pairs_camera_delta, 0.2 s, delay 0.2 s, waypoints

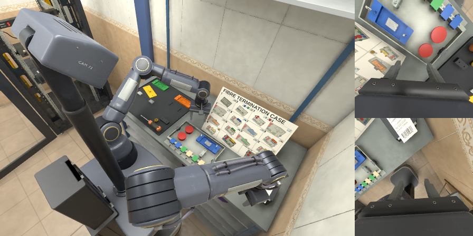R 231 273 628, -2 65 76, 28 74 -62, 56. L 123 4 1041, -3 66 75, -98 -16 10, 70. Base. Camera 902, 2 -65 -76

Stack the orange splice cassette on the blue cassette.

R: position x=+0 y=+0 z=+0 rotation rx=+0.2 ry=-0.2 rz=+0.0 | L: position x=-39 y=-82 z=+70 rotation rx=+1.0 ry=-17.7 rz=-19.6 | base forward=+0 left=+0 turn_left=+0.0
